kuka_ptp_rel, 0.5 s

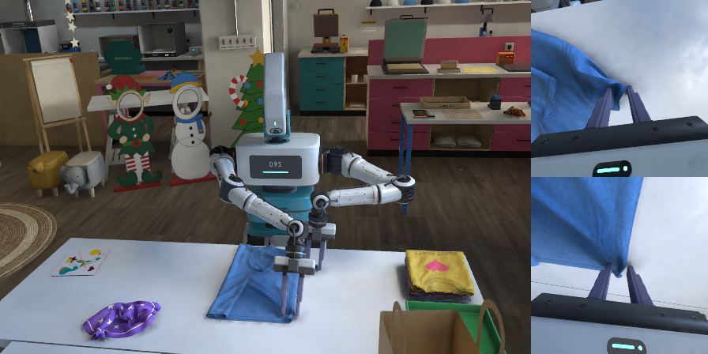R joints 88 -17 -110 47 67 -65 -103, 640 103 779, 57 -5 -82, 4 100 -4, 33. L joints 81 51 -90 129 78 -83 -100, 355 159 775, 6 -8 -99, -2 100 -8, 33. Torso joints 254. Base. Camera 1928 264 1725, -92 -16 -35, -15 99 -4

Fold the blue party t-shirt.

R: PTP_REL {A1 0.00, A2 0.83, A3 -0.12, A4 0.90, A5 -0.27, A6 0.20, A7 0.22}
R: GRIP(17.0)
L: PTP_REL {A1 -0.07, A2 -1.44, A3 0.00, A4 -0.29, A5 -0.31, A6 -0.34, A7 1.57}
L: GRIP(16.2)
